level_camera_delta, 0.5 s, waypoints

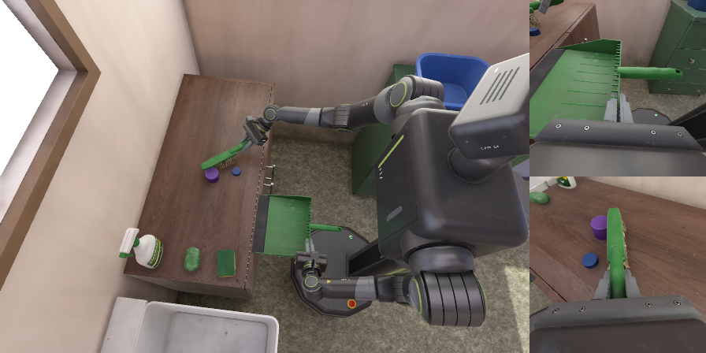R -81 1119 664, -64 66 -39, -52 0 86, 22. L 192 1153 260, 6 53 85, 99 5 -11, 3. Camera 2028, 2 90 43, 100 -2 0

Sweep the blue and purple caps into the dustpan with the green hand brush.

R546500426500521500490 L500500500500500499498
